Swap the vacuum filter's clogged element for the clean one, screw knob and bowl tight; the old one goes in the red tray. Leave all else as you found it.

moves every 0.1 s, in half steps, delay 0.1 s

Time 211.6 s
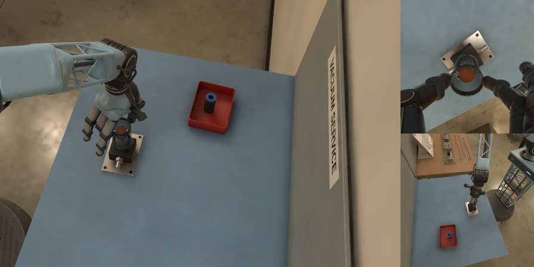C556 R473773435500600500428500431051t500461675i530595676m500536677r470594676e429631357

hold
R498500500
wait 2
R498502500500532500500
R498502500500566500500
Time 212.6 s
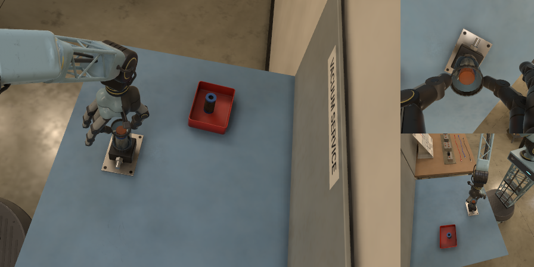C556 R473773436500600500401500489051t500461675i530595676m500535677r470594676e427624366

R500500500500592500500
R500500500500594500500
R500502500500596500500
R500502500500596500500
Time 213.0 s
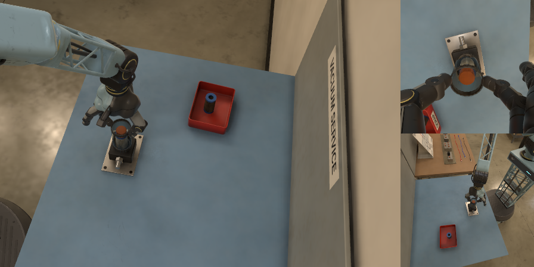C556 R473773436500600500418499557051t500461675i530595676m500535677r470594676e424618376

R500500500500594500500
R500502500500596500500
R500502500500598500500
R500500498498600500500e487486548
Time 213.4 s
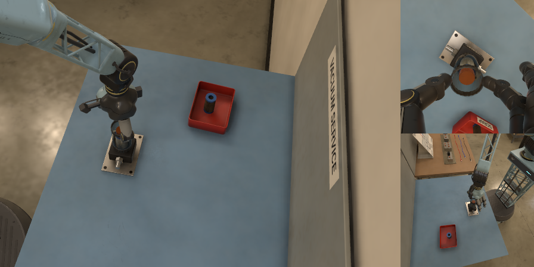C556 R473773436500600501478499597051t500461675i530595676m500535677r470594676e421613387

R500500498498602502500
R500502498500604500500
R500502498500604500500
R500500498500606500500
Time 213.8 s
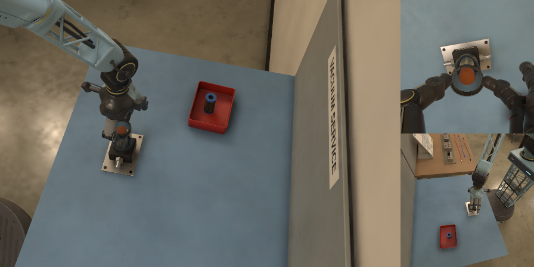C556 R473773436500600500553500585051t500461675i530595676m500536677r470594676e418610398

R500500498500608500500
R498502498500608500500
R498502498500608502500
R498500498500610502500
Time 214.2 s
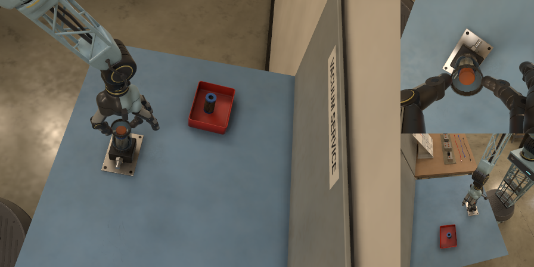C556 R473773436500600501598499518051t500461675i530595676m500536677r470594676e414608409

R498500500498610500500
R498502500498610500500
R498502500500610502500
R498500500500610502500
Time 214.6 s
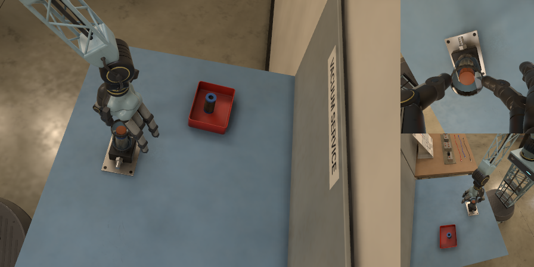C556 R473773436500600500579500438051t500461675i530595676m500536677r470594676e410608422

R498500500500608500500
R498502500500608500500
R498500500500606500500
R498500500500606502500
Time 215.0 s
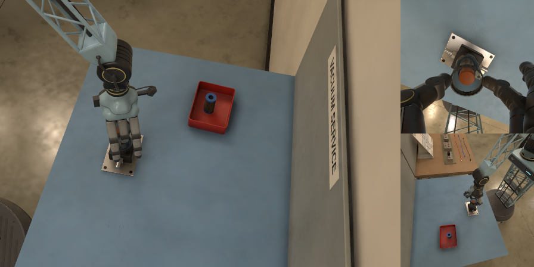C556 R473773436500600500507500400051t500461675i530595676m500535677r470594676e406610434

R498502500500604502500e487514548
R500502500500602500500t500520495m500470491
R500502500500590500500t500508499m500488498
R500502500500572500500t500499500m500500501
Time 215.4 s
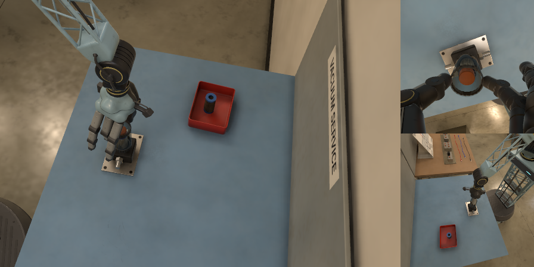C556 R473773436500600500434500425051t500461675i530595676m500536677r470594676e403613444

R500502500500542500500m500501500
Rt500499500
hold
R500500500t500498500i500504498m500502500r500504498
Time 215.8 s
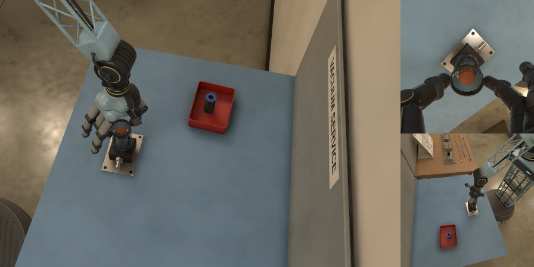C556 R473773436500600500417500445055t500459676i530595676m500538678r470594676e402614447

Rt500493500i500511494m500506500r500511495
R500500500500500500500t500492500i500517491m500507500r500519490
Rt500496500i500519488m500505500r500517490
Ri500516489m500502500r500515490
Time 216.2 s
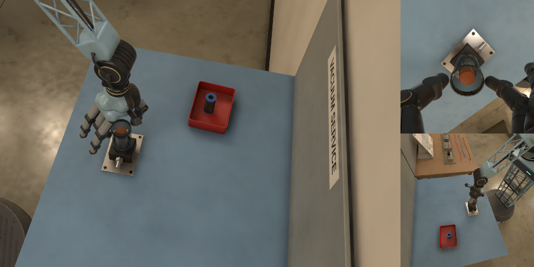C556 R473774436500600500417500444066t500454676i530609669m500543678r470608669e402614447

R500500500500484500500i500511491r500512491
R500500500500454500500i500508493r500509493
R500498500500426500500r500506495
R498498498500408500500i500503497
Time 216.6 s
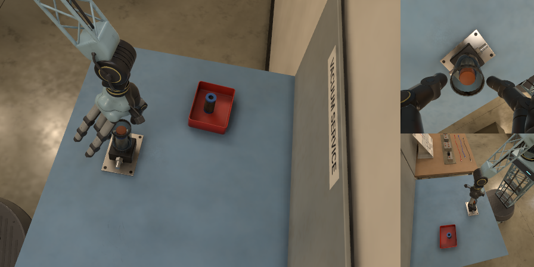C556 R473774436500600500432500426068t500453676i530620661m500544678r470622659e403612443

R500498500500398500500
R500498500500396500500
R500498500502394500500i500503497
R500498500502394500500i500506495
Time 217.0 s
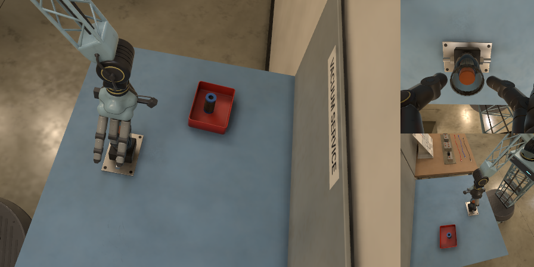C556 R473773436500600499503499400068t500453676i530618662m500544678r470624657e407609432

R500498498500394500500
R498500500500390500500i500507493
R498500500502388500500i500503497e522496437
R500500498502388500500i500502498
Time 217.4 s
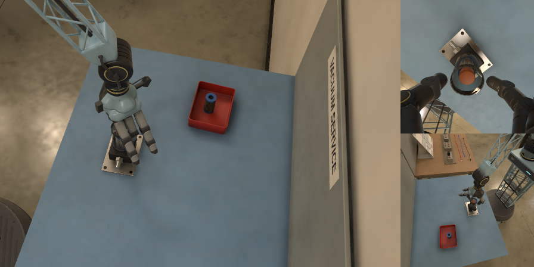C556 R473773436500600500577499436068t500453676i530623659m500544678r470624657e410608420

R500500498500390500500
R500500502500390500500i500505496
R500498500500388500500
R500498498500390502500i500502498
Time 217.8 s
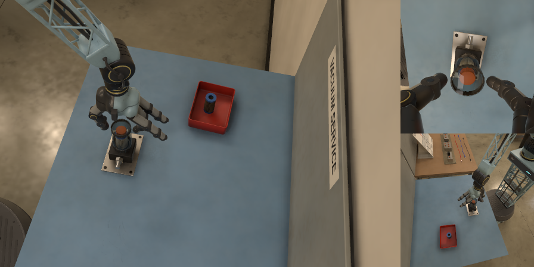C556 R473773436500600500600500506068t500453676i530623659m500544678r470624657e413608411

R498500498500392502500
R500502500502394500500
R500500500502394500500e520514436
R500498498500396500500
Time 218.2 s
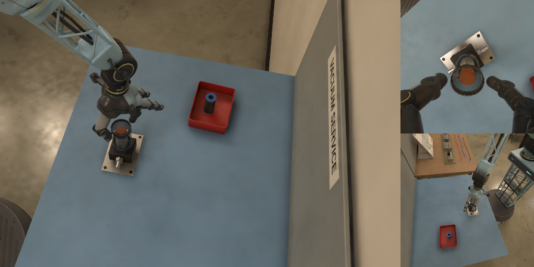C556 R473773436500600500562500578068t500453676i530625656m500544678r470624657e417609400

R500500498500398500500
R500502500500400500500
R500500500500402500500
R500498500500404500500
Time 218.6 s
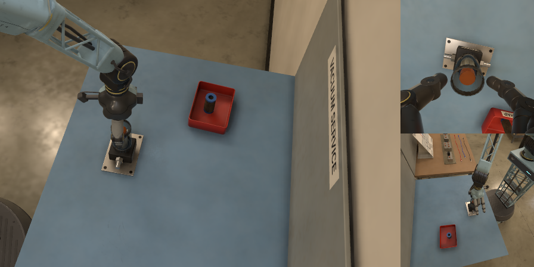C556 R473773436500600500478500598068t500453676i530625656m500544678r470624657e421614385

R500500500500404500500
R500500500500402500500
R500500500500404500500
R500500498500406500500e515530446
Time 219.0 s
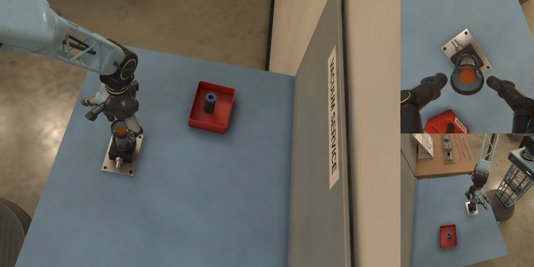C556 R473773436500600500418500557068t500453676i530625656m500544678r470624657e425618375

R500502500500408500500
R500502500500410500500
R500500500500414500500t500502500m500498500
R500498500500422500500t500506500m500495500
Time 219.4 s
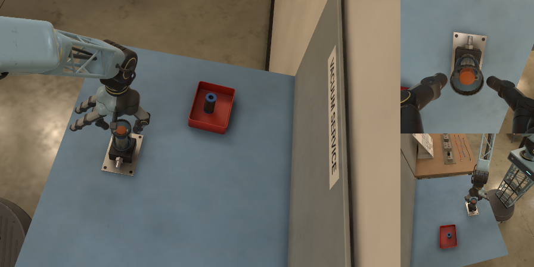C556 R473773436500600500401500490068t500453676i530625656m500544678r470624657e428625365

R500500500502436500500t500509500m500491500
R500500500502464500500t500507500m500494500
R498500500500490500500t500507499i500497503m500490498r500498502
R498500502t500515497i500493506m500478494r500493506
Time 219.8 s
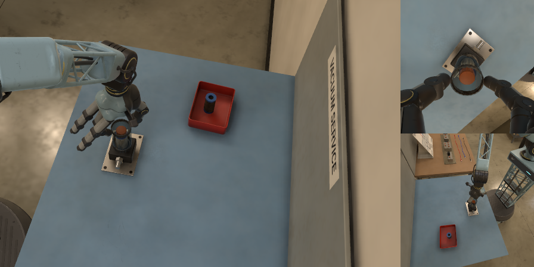C556 R473773435500600500412500453055t500460676i530625656m500538678r470624657e428628361

Rt500523493i500493506m500466488
R500500500500508500500t500524493i500492506m500465488r500492506
R500500500500536500500t500525493i500492506m500464488r500492506e498492510
R498498500500566500500i500492506r500492506
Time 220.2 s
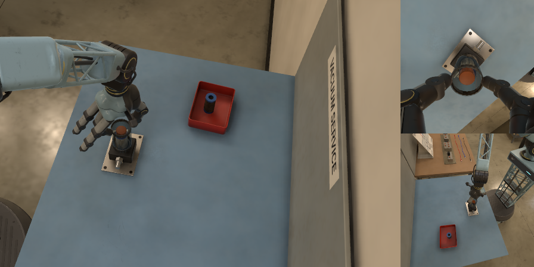C556 R473773435500600500409500458050t500462675i530617664m500535677r470616664e428627362

R498500500500584500500i500492505r500492505
R500500500500590500500i500492505r500492505
R500500500500592500500i500492505r500492505
R500500500500592500500i500492505r500492505
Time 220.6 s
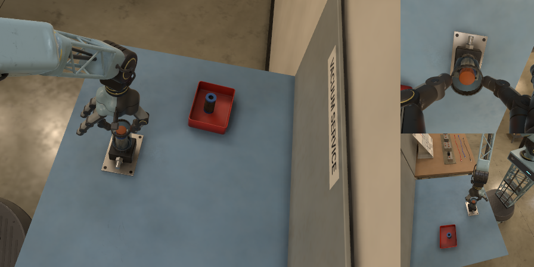C556 R473773435500600500402500521050t500462675i530607670m500535677r470606670e426621371

R500500500500594500500i500493504r500493504
R500500500500594500500
R500500500500594500500e489480542
R500500500500596500500i500498501r500498501
